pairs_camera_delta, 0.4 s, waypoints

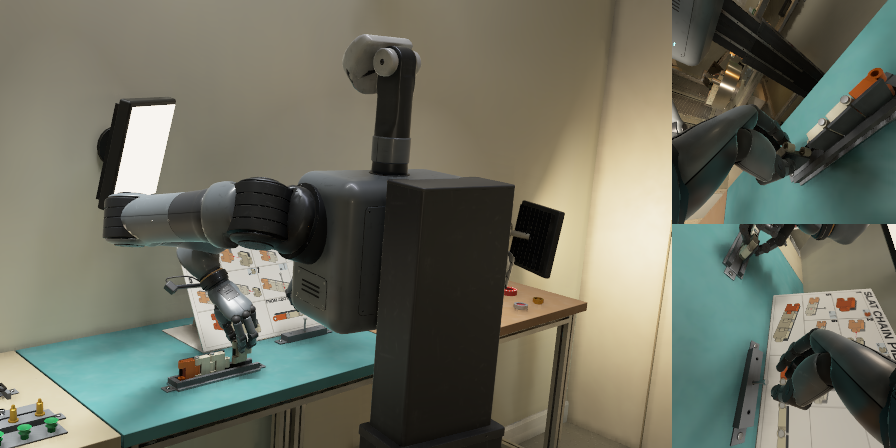R -76 202 1978, -14 84 53, -97 0 -26, 20, tips 17 29 124, 25 66 124, 6 65 125, -13 40 66. L -212 263 1733, 17 91 39, -71 -16 69, 13, tips 17 -31 123, 25 -60 125, 6 -61 125, -13 -42 57. Camera 1504, 6 -98 -19

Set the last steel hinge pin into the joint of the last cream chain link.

R: position x=-1 y=+26 z=+4 rotation rx=-0.1 ry=+0.0 rz=+0.0 grip=-7 thumb thumb_x=+0 thumb_y=+5 thumb_z=-1 index index_x=+0 index_y=-3 index_z=+0 middle middle_x=+0 middle_y=-5 middle_z=-1 ring ring_x=+0 ring_y=+0 ring_z=+0 | L: position x=-7 y=+20 z=+1 rotation rx=-0.6 ry=-0.2 rz=+0.8 grip=-12 thumb thumb_x=+1 thumb_y=-10 thumb_z=-3 index index_x=-1 index_y=+6 index_z=-2 middle middle_x=+0 middle_y=+5 middle_z=-2 ring ring_x=+0 ring_y=+0 ring_z=+0
